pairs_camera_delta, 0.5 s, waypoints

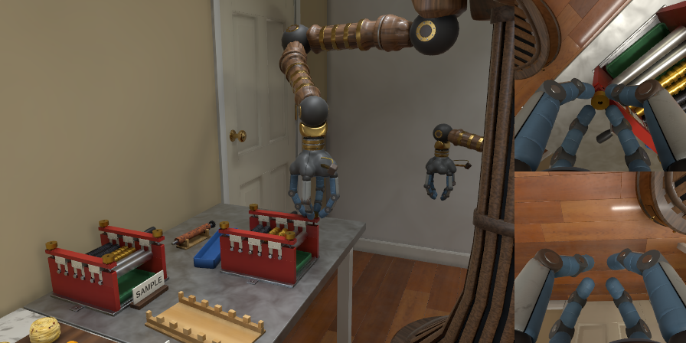R 820 106 1959, 4 97 24, -96 10 -25, 31, tips 0 -25 178, 26 0 179, 0 26 178, -26 0 179. L 160 111 1236, 3 97 23, -43 22 -87, 28, tips 0 23 180, 24 0 180, 0 -24 180, -25 0 180. Base. Camera 1309, -3 -97 -23

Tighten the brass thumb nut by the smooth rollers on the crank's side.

R: position x=+0 y=+0 z=+0 thumb thumb_x=+0 thumb_y=+0 thumb_z=+0 index index_x=+0 index_y=+0 index_z=+0 middle middle_x=+0 middle_y=+0 middle_z=+0 ring ring_x=+0 ring_y=+0 ring_z=+0 | L: position x=+0 y=+1 z=+0 rotation rx=+1.0 ry=+27.4 rz=+6.1 grip=-24 thumb thumb_x=+0 thumb_y=-22 thumb_z=-13 index index_x=-31 index_y=+1 index_z=-18 middle middle_x=+0 middle_y=+30 middle_z=-18 ring ring_x=+30 ring_y=+0 ring_z=-17 | base forward=+0 left=+0 turn_left=+0.0
